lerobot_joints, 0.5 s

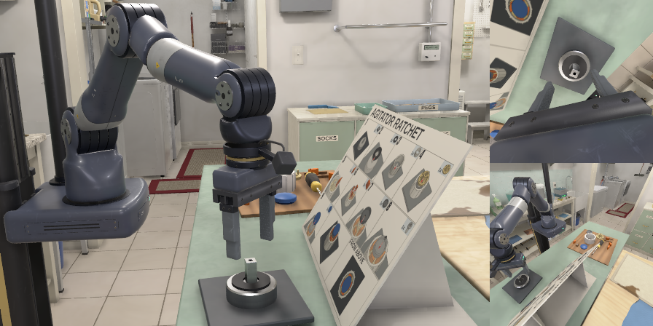R joints 55 58 44 1 78 -15, 416 -505 980, 1 0 -100, -65 -76 -1, 74. Torso joints 528. Base. Camera 377 -1206 1269, 5 97 -23, 100 -6 -3
{"j1.pos": 55.0, "j2.pos": 57.9, "j3.pos": 43.9, "j4.pos": 0.5, "j5.pos": 77.8, "j6.pos": -14.6, "grip.pos": 67, "t1.pos": 528.3, "forward.pos": 0.0, "left.pos": 0.0, "turn_left.pos": 0.0}

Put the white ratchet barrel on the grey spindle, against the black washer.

{"j1.pos": 45.0, "j2.pos": 43.7, "j3.pos": 66.8, "j4.pos": 0.4, "j5.pos": 69.2, "j6.pos": -4.5, "grip.pos": 74, "t1.pos": 528.2, "forward.pos": 0.0, "left.pos": 0.1, "turn_left.pos": 0.0}
